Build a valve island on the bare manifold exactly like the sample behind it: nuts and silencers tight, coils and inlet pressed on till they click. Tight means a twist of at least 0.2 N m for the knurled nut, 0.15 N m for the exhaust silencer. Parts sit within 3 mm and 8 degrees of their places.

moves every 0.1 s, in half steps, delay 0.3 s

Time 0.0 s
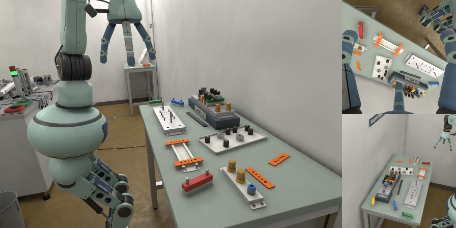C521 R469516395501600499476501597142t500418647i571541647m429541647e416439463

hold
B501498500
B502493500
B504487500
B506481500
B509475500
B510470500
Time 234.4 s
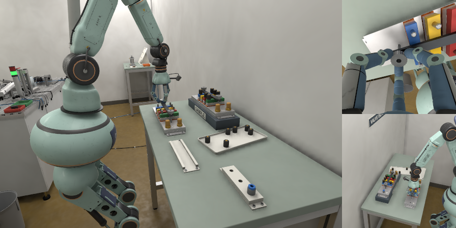C521 R485581510501600501443501418025t500480646i518510647m482510646e446446478

R500500500500430500500i502501500m499501500
R500500500500402500500t500499500i502501500m499501500
R500500500500388500500t500499501
R500500500500386500500i501501500
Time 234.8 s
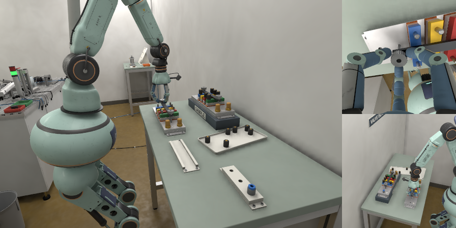C521 R485581510501600501463501407031t500476646i520511647m479512646e446446479

R500500500500386500500
R500500500500386500500m499500500
R500500500500388500500
R500500500500386500500
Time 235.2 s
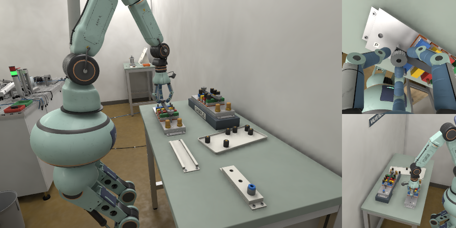C521 R485581510500600501544500410034t500475647i522512647m479513646e446447479

R500500500500388500500
R500500500500388500500
R500500500500384500500
R500500500500386500500
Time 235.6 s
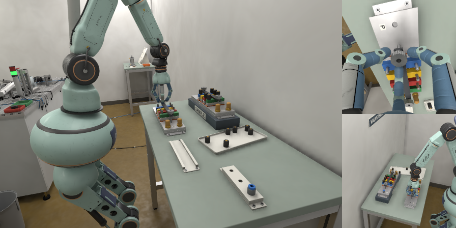C521 R485581510501600500597499475034t500475647i522513647m478512646e446447479

R500500500500388500500
R500500500500388500500
R500500500500384500500
R500500500500384500500
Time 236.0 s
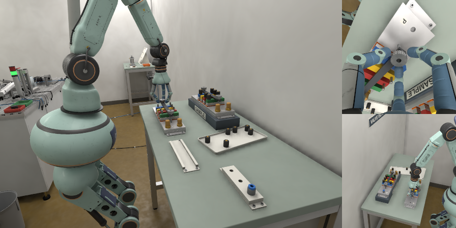C521 R485581510501600500583499556034t500475647i522513647m478512646e446446479

R500500500498386499500
R500500500498388499500
R500500500500388500500
R500500500500386500500
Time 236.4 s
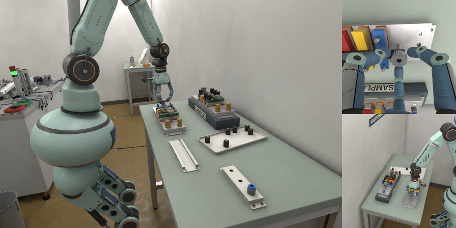C521 R485581510501600501510499599034t500475647i522513647m478512646e445446479

R500500500500386500500
R500500500500386500500
R500500500500386500500
R500500500500386500500
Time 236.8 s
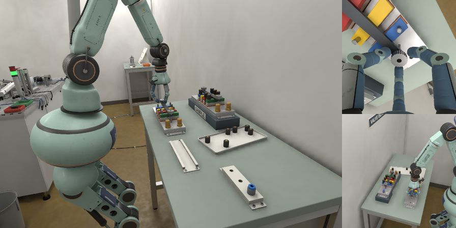C521 R485581510501600501431500573034t500475647i522513647m478512646e445446479

R500500500500386500500
R500500500500394500500
R500500500500434500500
R500500500500476500500
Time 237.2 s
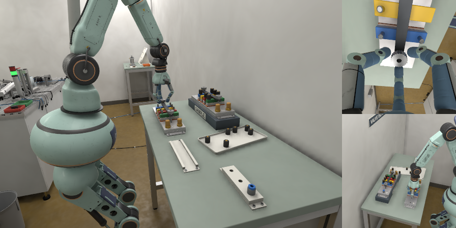C521 R485581510501600501400501496034t500475647i522513647m478512646e446446479

hold
hold
R500500500500504500500t500506500i495497500m504498501
R500500500500506500500
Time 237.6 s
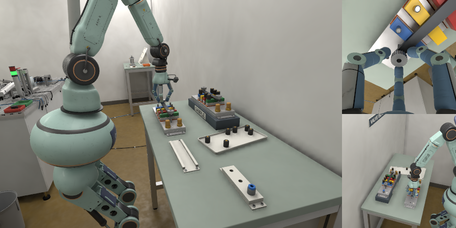C521 R485581510501600501410501456034t500475647i522513647m478512646e446446479

R500500500500512500500t500506500m504498500
R500500500500524500500t500501500i495497500m505497500
R500500500500560500500i499500499m505497499
R500500500500598500500t500505498i495498498m504497498
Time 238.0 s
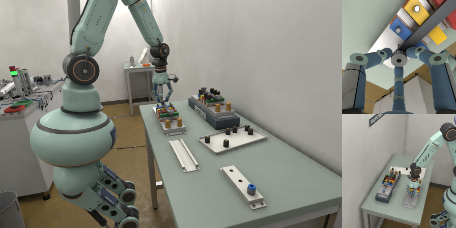C521 R485581510501600501409501459027t500479647i519511647m481511647e446446479

R500500500500614500500t500511495i489495494m510494494
R500500500500616500500t500515493i483491491m515490491
R500500500500618500500t500515493i482490490m516490491
R500500500500616500500
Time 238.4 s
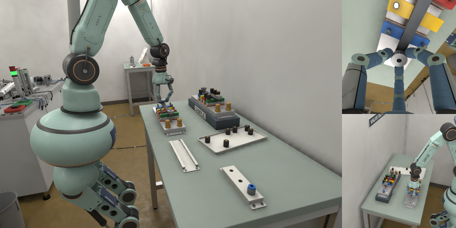C521 R485581510501600501401501511025t500480647i518510647m482510647e446446479

R500498500500614500500i483491491
R500498500500618500500
R500500500500616500500
R499498502500616500500
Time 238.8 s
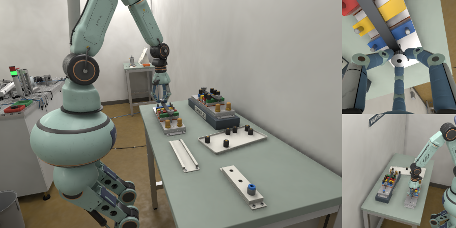C521 R485581510501600501445500584023t500481646i517509646m483510646e446447479

R499498502500616500500
R502500501500616500500
R502498501500616500500
R502498501500616500500
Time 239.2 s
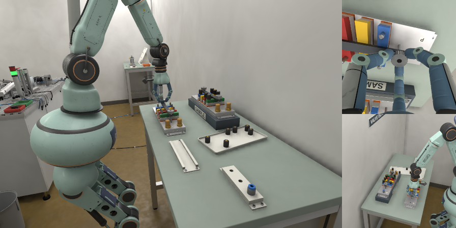C521 R485581510501600500529500596023t500481646i517509646m483510646e446447479

R502498501502616501500
R502498501502618501500
R502498501500616500500
R502498501500616500500
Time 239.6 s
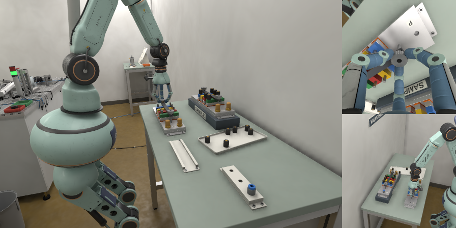C521 R485581510501600500592500539023t500481646i517509646m483510646e446447479

R502500501500618500500
R502498501500616500500
R502498501500616500500
R501500498500616500500
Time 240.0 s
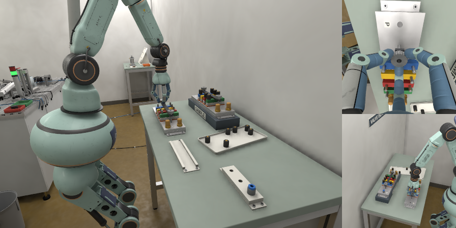C521 R485581510500600501589500454023t500481647i517509646m483510646e446447479

R501498498500616500500
R500498500498616499500
R500500500498616499500
R500500500500608500500
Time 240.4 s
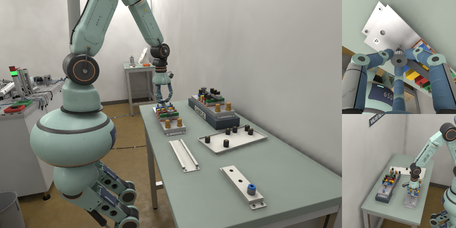C521 R485581510500600501522501402023t500481647i517510646m483510646e446447479

R501498498500568500500
R501498498500524500500
Rt500512495i487492493m513491493
Rt500510496i488493494m512492494
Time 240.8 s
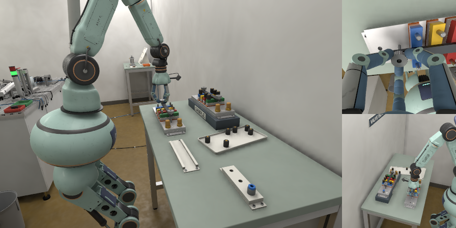C521 R485581510501600501444501417023t500481646i517510646m483510646e446447479

Rt500507497i492495496m508494496
R500500500500498500500t500503499i497498499m503498499
R500500500500494500500t500499500i501501500m500501500
R500498500500492500500t500497500i503502500m498502500
R500500500500490500500t500495500i504502500m496503500
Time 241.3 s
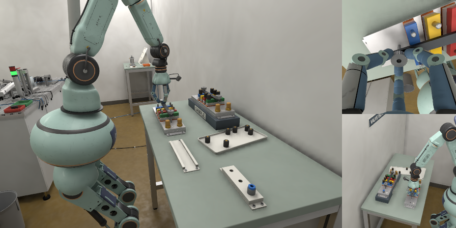C521 R485581510501600501441501420024t500481647i517510646m482510647e446447479

R500500500500480500500
R500500500500462500500m498501500
R500500500500430500500
R500500500500402500500
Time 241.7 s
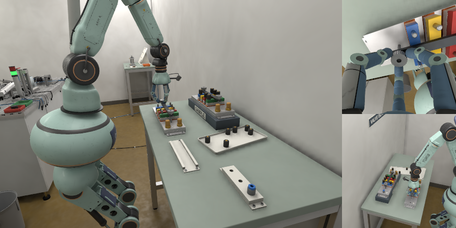C521 R485581510501600501447501415031t500477647i520512646m479512647e446447479

R500500500500390500500
R500500500500386500500
R500500500500386500500
R500500500500386500500
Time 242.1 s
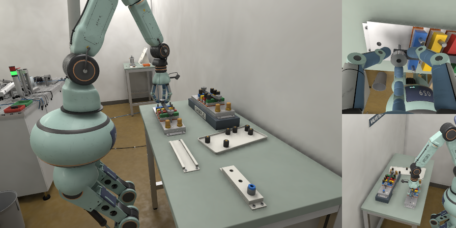C521 R485581510500600501502501400034t500475647i521512647m478512647e446447479

R500500500500388500500
R500500500500388500500
R500500500500386500500
R500500500500386500500
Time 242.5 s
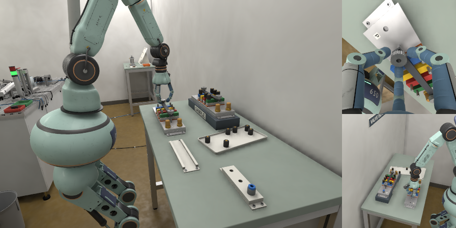C521 R485581510501600500577500436034t500475647i521512647m478512647e446447479

R500500500500386500500
R500500500500386500500
R500500500500388500500
R500500500500386500500
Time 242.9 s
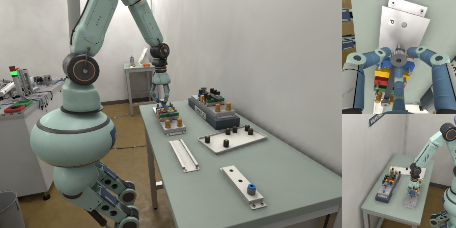C521 R485581510501600500599499517034t500475647i522512647m478512647e446447479

R500500500500386500500
R500500500500386500500
R500500500498388499500
R500500500498386499500
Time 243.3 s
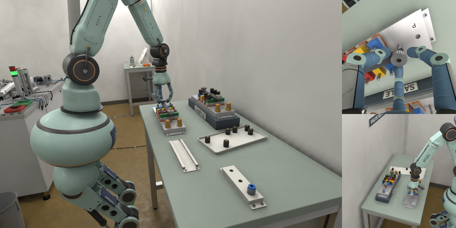C521 R485581510501600501552499586034t500475647i522512647m478512647e446447479

R500500500500386500500
R500500500500386500500
R500500500500386500500
R500500500500388500500
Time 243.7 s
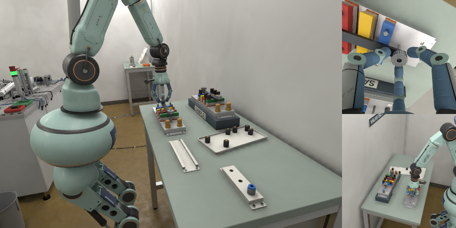C521 R485581510501600500469500595034t500475647i522512647m478512647e446447479

R500500500500386500500
R500500500500392500500
R500500500500434500500
R500500500500478500500
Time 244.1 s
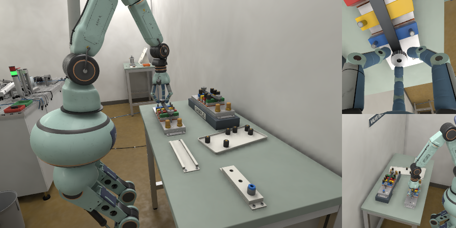C521 R485581510501600501408501539034t500475647i522512647m478512647e446447479

R500500500500496500500
hold
hold
Rt500506500i496497500m505497500
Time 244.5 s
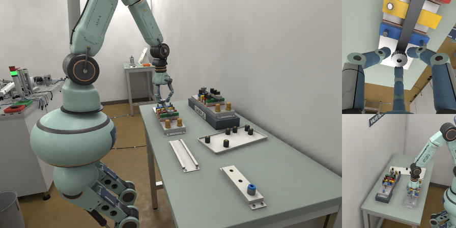C521 R485581510501600501400501500034t500475647i521512647m478512647e446447479

hold
Rt500506500i495498500m505497500
Rt500504500i495498500m505497500
Rt500505498i495498498m505497498
Rt500510495i488493494m512493493
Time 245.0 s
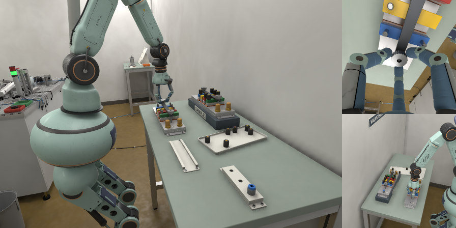C521 R485581510501600501400501500026t500479647i519510647m481510647e446447479

Rt500515492i482489489m519489488
Rt500516492i481489489m520489488
R500500500500502500500
R500498500500514500500
R500498500500530500500m519489489
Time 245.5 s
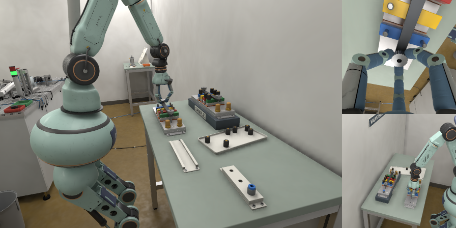C521 R485581510501600501400501500022t500481647i517510646m483509646e446447479

R500500500500558500500m518489489
R500500500500584500500
R500498500500596500500
R500498500500598500500
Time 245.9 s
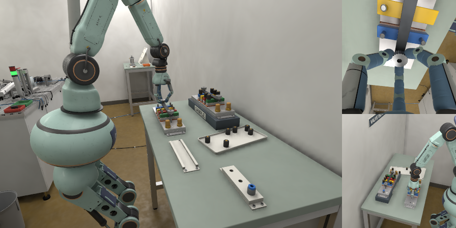C521 R485581510501600501403501524022t500482646i517509646m484510646e446447479

R500500500500598500500
R500498500500600500500
R500498500500598500500
R500500500500598500500
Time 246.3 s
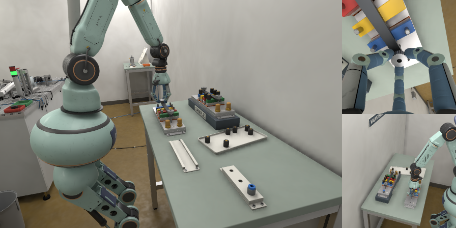C521 R485581510501600501444500583022t500482646i517509646m484510646e446447479

R500498500500598500500
R500498500500598500500
R499500502500598500500
R499500502500594500500
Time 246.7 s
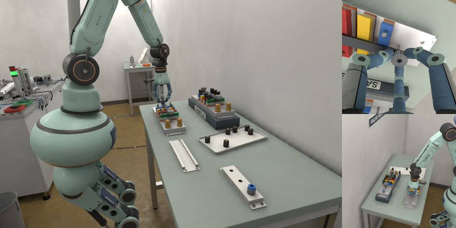C521 R485581510501600500515500599022t500481647i518509646m484510646e446447479

R502498501500582500500m517488490
R502498501500566500500
R500500500500558500500
R500500500500556500500
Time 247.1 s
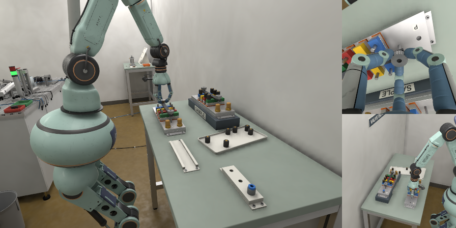C521 R485581510501600500574500567022t500481647i518509646m484510646e446447479

R502498501500558500500
R502498501500556500500i480491489
R502498501501556498500
R502498501501556498500
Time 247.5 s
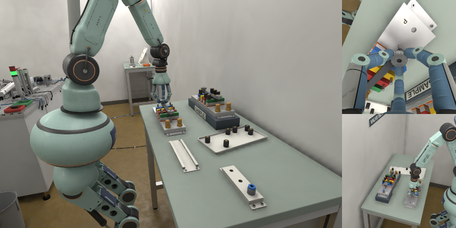C521 R485581510500600500596500529022t500481647i518508646m484510646e446447479

R502500501500556500500
R502500501500558500500i479492489m516487490
R502498501500558500500
R502498501500556500500
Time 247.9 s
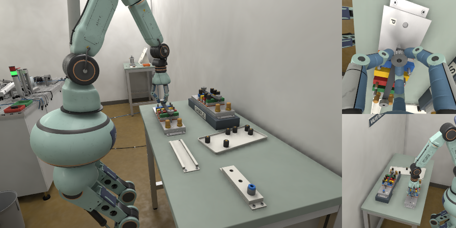C521 R485581510500600500599500488022t500481647i518508646m484510646e446447479

R502500501500558500500i479494489m515485490
R502500501501554498500
R502498501501540498500
R502498501500528500500i478496489m514483490
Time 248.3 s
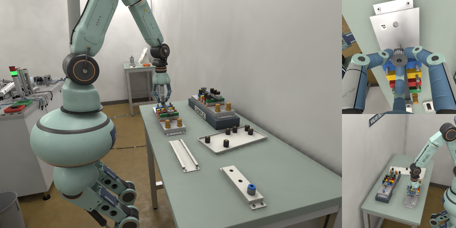C521 R485581510500600500585500447022t500481647i519507646m485511646e446447479

R500500500500498500500
Ri477498489m513480489
R501500498500496500500
hold
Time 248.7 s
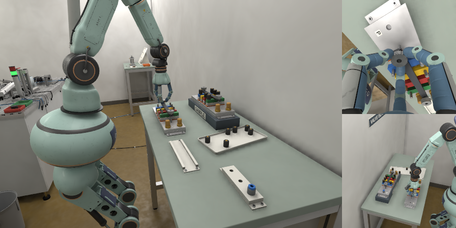C521 R485581510500600501575500434022t500481647i518506646m485512647e446447479

hold
R499500498500506500500
R499500498500510500500i478499490m513479489
hold
hold
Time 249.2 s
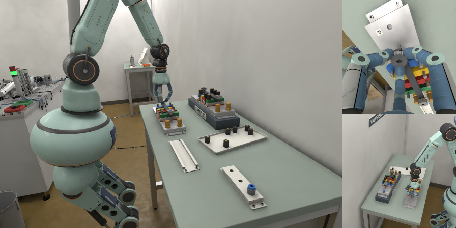C521 R485581510500600501576500435023t500481647i518507646m484512647e446447479

R499498498t500512495i485495493m513486492
Rt500504498i494500498m504494498
R499496498t500499500i501501500m499500500
R498494499t500497500i502502500m497501500
R500482500t500496500i503503500m495502500
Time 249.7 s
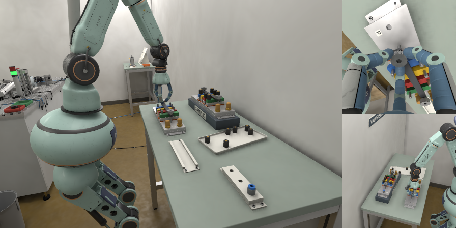C521 R485581510500600501574500432023t500480647i518506646m484512647e446447479

R501470496500498500500t500493500i505506500m492502500
R504458480500478500500t500495500m494501500
R510454459500452500500i502504500
R519460426500432500500
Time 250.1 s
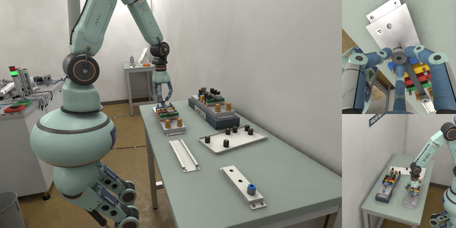C521 R485577510501600501574500433033t500475647i522510646m480514647e443445477

R524472401500420500500
R526486389498414499500
R528500387498412499500
R526514393498414499500
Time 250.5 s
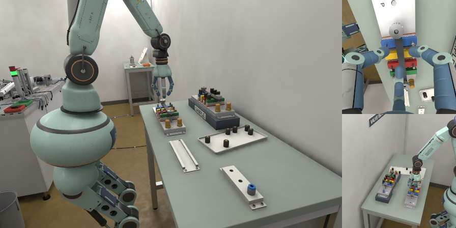C521 R488569495501600501596500473039t500473647i524514646m476514647e437441468

R524526401498420499500
R516534430498436499500
R510540459498454499500
R506542481498476499500m500499500
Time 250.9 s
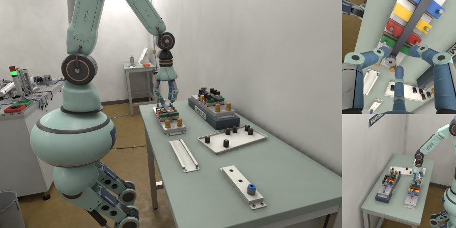C521 R494571472501600501593499536039t500473647i524514646m476514647e439441463

R502540494
R500524500498500499500
hold
R498500499
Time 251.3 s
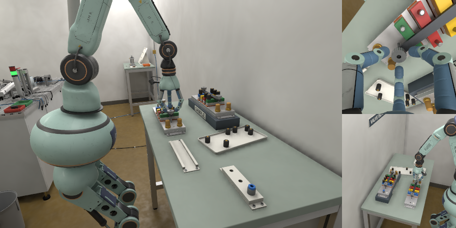C521 R496580466501600501583499555039t500473647i524514646m476514647e447445462

hold
Rt500506500i496498500m505497500
hold
Rt500506500m505497500
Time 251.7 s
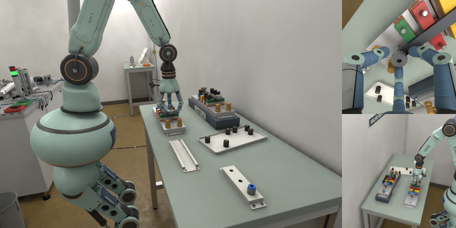C521 R495581466501600500583499555039t500473647i524514646m476514647e448445462

Rt500506499i496498500m505497499
Rt500506499i496498500m505497499
Rt500501500i496498500m501500500
Rt500501500i499500500m501500500
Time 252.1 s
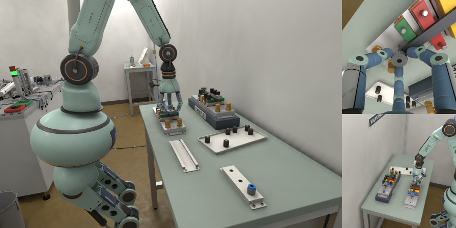C521 R495581466501600500583499555028t500479647i520512646m481511647e448445462

Rt500507497i493496497m509495496
Rt500512494i487492493m516491492
hold
R500500500500502500500t500511495m514492493
R500500500500512500500t500511495i487492493m515492492
R500500500500528500500i488493494m514492493
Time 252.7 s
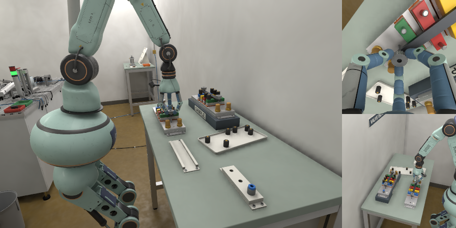C521 R495581466501600500584499555023t500482646i517510646m482510647e448445462

R500500500500554500500
R500500500500578500500m512491493
R499500502500586500500
R499500502500588500500i486496494m510489494
